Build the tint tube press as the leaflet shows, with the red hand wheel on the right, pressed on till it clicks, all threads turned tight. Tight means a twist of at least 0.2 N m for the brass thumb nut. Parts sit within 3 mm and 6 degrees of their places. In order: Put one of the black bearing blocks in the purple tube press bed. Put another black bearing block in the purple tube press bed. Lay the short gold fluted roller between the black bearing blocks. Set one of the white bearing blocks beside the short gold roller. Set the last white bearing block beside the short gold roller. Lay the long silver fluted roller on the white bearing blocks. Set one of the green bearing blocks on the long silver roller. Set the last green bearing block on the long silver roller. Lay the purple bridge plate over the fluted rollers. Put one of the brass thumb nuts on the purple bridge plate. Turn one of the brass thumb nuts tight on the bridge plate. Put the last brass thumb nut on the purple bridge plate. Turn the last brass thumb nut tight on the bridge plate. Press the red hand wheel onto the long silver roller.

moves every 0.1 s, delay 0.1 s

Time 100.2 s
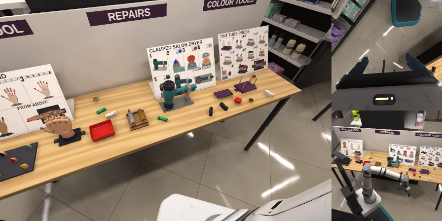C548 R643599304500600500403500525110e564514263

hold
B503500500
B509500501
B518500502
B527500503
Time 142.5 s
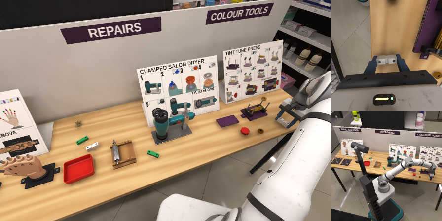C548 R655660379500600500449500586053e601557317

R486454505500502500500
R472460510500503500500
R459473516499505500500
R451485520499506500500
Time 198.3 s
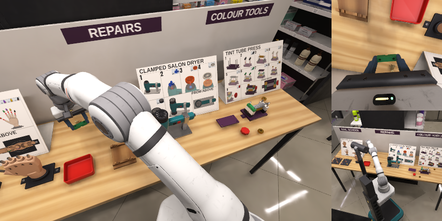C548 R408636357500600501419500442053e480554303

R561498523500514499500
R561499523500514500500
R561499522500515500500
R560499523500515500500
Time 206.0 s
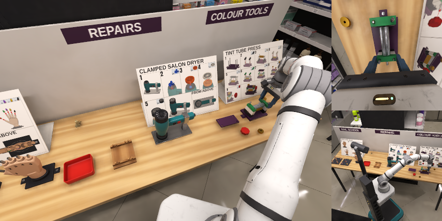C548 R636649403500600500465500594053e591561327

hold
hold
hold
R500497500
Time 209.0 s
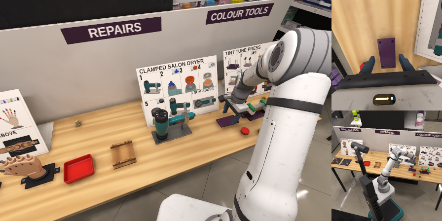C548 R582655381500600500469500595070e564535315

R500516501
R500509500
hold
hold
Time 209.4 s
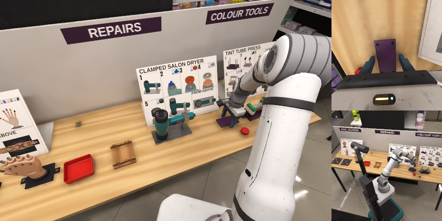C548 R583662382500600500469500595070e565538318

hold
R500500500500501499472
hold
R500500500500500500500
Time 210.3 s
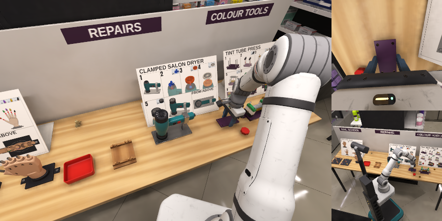C548 R583662382500600500470500595053e565538319

R500476500
R500461500
R508454503
R522457509500499500500
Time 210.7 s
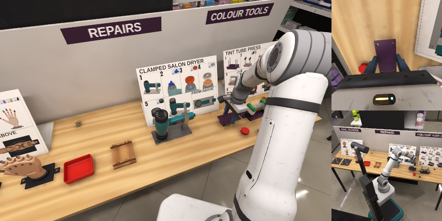C548 R583653382500600500470500595053e563534314

R538470515
R549484519500499501500
R554493520500499500500
R555496521500498500500
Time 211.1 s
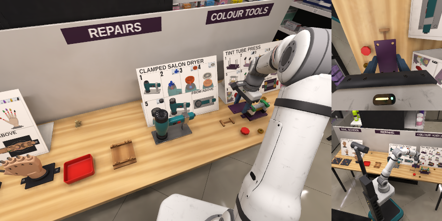C548 R596640387499600500468500595053e568534313

R554496521
R551496520500499499500
R540500515501499499500
R524506509
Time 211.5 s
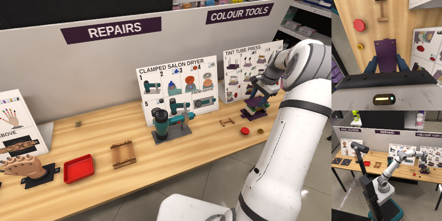C548 R618638396499600500466500594053e580544319

R510508504
R503505501
R500501500
hold
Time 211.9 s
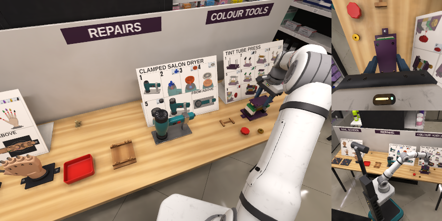C548 R625641398500600501466499594053e583549322

hold
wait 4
R500500500499500500500
R500501500
R499503500
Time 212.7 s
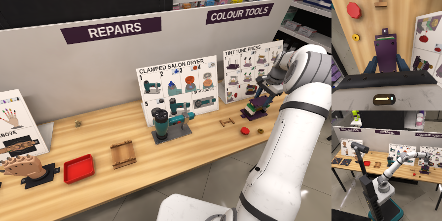C548 R625641398500600500466500594053e583549322

R499504500
R500505500
R500505500
R500505500
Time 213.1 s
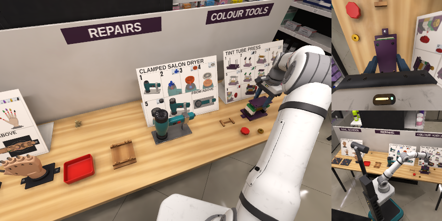C548 R625642398500600500466500594053e584550323

R500504500
R501504501
R501504501
R500502499
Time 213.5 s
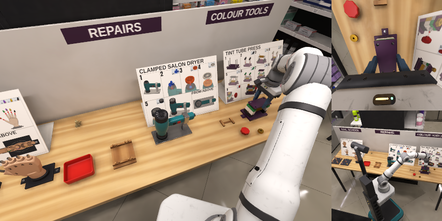C548 R625645398500600500466500594053e584551323

R498502497
R499502496
R502500498
R501500499
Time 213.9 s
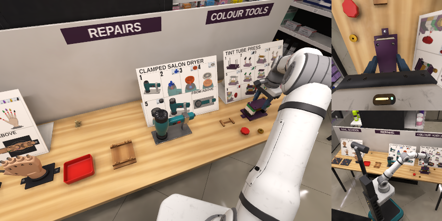C548 R625646398500600500466500594053e584550323

R499500500
R497500501
R498502501
R499503500
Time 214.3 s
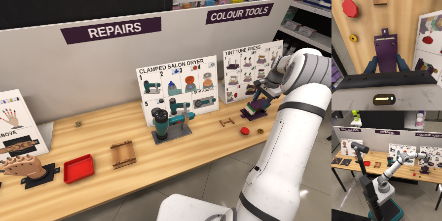C548 R624646398500600500466500594053e584551323

R500503499
hold
hold
R500502499500500500513
hold
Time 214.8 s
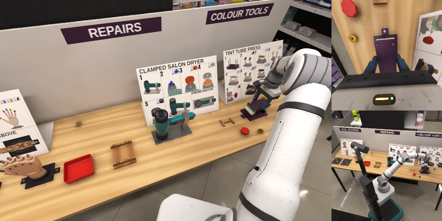C548 R625646398500600500466500594053e584551324

hold
hold
R500499500
hold
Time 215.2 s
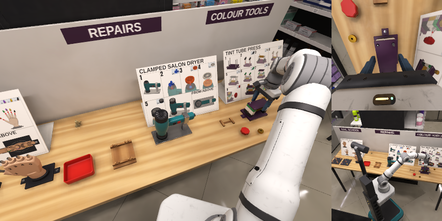C548 R625647398500600500466500594066e584551324

R500497500
R500491500
R500482498
R499472492
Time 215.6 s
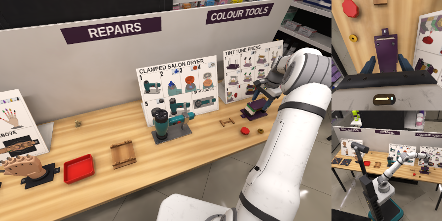C548 R625645398500600500466500594066e584551323

R498473481500500500476
R496488464
R494505451
R494512445
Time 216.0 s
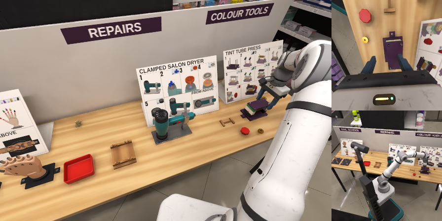C548 R623638388500600500466500594059e581542316

R494515448
R495520456
R497524468
R499522483
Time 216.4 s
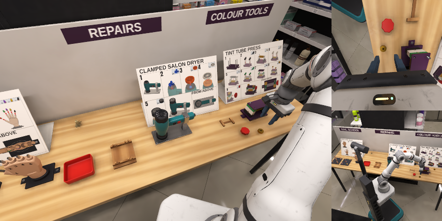C548 R621645368500600500466500594042e580533306

R500515493499499500500
R499508499
R499502500
hold
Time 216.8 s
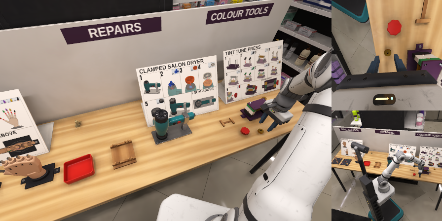C548 R621651365500600500465500594042e581534305

hold
hold
R501506501
R501513502501501500500
R501521502
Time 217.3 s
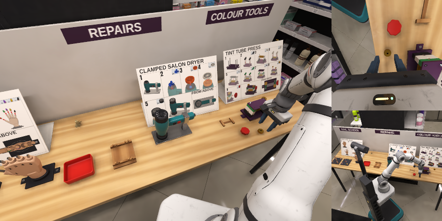C548 R621652366500600500465500594042e581534306

R500524501
R500523500
R500518501
R500510500
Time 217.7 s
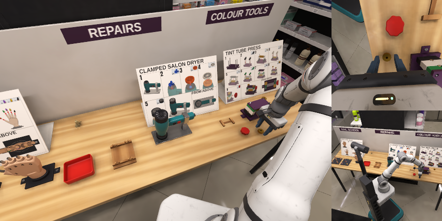C548 R621661366500600500466500594042e584538310

hold
hold
hold
R500499500500500501472
hold
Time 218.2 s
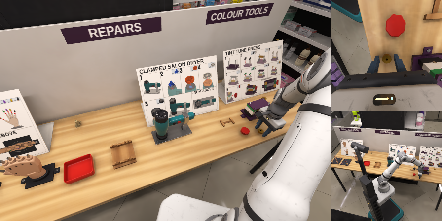C548 R621663366500600500466500594042e584539311

R500500500500500500500
hold
hold
hold
